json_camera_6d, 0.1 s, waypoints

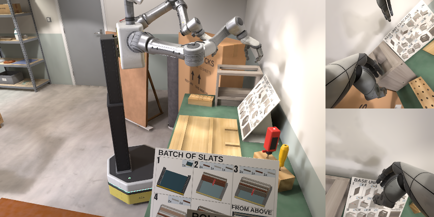R 544 -303 1397, 15 79 60, 84 22 -50, 34, tips 15 26 134, 25 76 136, 7 75 135, -11 76 131. L 327 -386 1642, 7 81 58, -98 -7 21, 39, tips 14 -23 134, 25 -78 135, 6 -78 135, -12 -79 131. Base. Camera 1509, -3 -89 -45
{"right": {"position": [0.544, -0.303, 1.397], "rotation": [0.520, -0.579, 0.628, 0.840, 0.216, -0.497], "gripper": 0.034, "thumb": [0.015, 0.026, 0.134], "index": [0.025, 0.076, 0.136], "middle": [0.007, 0.075, 0.135], "ring": [-0.011, 0.076, 0.131]}, "left": {"position": [0.327, -0.386, 1.642], "rotation": [-0.208, 0.581, -0.787, -0.976, -0.069, 0.207], "gripper": 0.039, "thumb": [0.014, -0.023, 0.134], "index": [0.025, -0.078, 0.135], "middle": [0.006, -0.078, 0.135], "ring": [-0.012, -0.079, 0.131]}, "base": [0.000, 0.000, 0.000]}

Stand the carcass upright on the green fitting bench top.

{"done": true}
